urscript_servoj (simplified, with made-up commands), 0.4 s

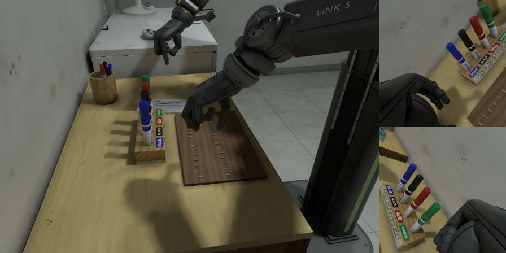R joints 80 52 -101 120 35 -45 62, 500 -101 921, 12 11 -99, 86 48 16, 0, tips 18 37 67, 15 40 105, 5 36 63, -8 34 56, -19 32 50. L joints 94 70 -119 128 38 -48 66, 451 231 904, 0 0 -100, -97 25 0, 31, tips 12 -17 105, 20 -61 105, 6 -62 105, -8 -34 56, -18 -32 50. Torso joints 737. Base. Camera 555 682 1195, -13 -83 -54, -99 16 -1
right: servoj([1.3905, 0.9034, -1.7603, 2.0914, 0.6099, -0.7936, 1.0849])
right: rq_move(255)
right: set_thumb([0.018, 0.037, 0.067])
right: set_index([0.015, 0.040, 0.105])
right: set_middle([0.005, 0.036, 0.063])
right: set_ring([-0.008, 0.034, 0.056])
right: set_little([-0.019, 0.032, 0.050])
left: servoj([1.6332, 1.2159, -2.0755, 2.2327, 0.6681, -0.8315, 1.1561])
left: rq_move(156)
left: set_thumb([0.012, -0.017, 0.105])
left: set_index([0.020, -0.061, 0.105])
left: set_middle([0.006, -0.062, 0.105])
left: set_ring([-0.008, -0.034, 0.056])
left: set_little([-0.018, -0.032, 0.050])
set_torso([0.737])
set_base([0.000, 0.000, 0.0000])

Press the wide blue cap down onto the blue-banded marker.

right: servoj([1.3881, 1.1763, -1.7879, 2.2061, 0.6904, -0.8895, 1.0681])
right: set_little([-0.018, 0.032, 0.050])
left: servoj([1.6333, 1.2149, -2.0754, 2.2315, 0.6683, -0.8320, 1.1561])
left: set_index([0.020, -0.061, 0.106])
left: set_ring([-0.008, -0.034, 0.055])
left: set_little([-0.018, -0.033, 0.049])
set_base([0.000, 0.000, -0.0001])
